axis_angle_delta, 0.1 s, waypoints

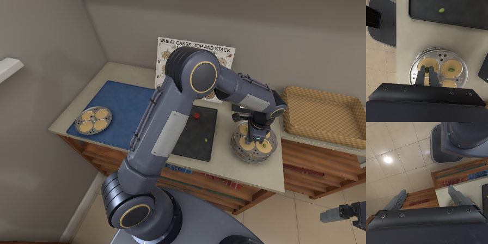R 243 -315 266, 0 0 -100, 0 100 0, 110. L 475 -49 124, 0 1 -100, 96 28 0, 10. Base. Head 27 54. Camera 37 32 739, 52 27 -81, 45 -89 0

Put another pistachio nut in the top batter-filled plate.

right position: 0.0 0.1 0.0
left position: 0.5 -0.6 -0.7; rotation: -0.43 -0.16 0.89 0.6; gripper: 0.8
base: 0.0 0.0 0.0
head: -0.5 0.0
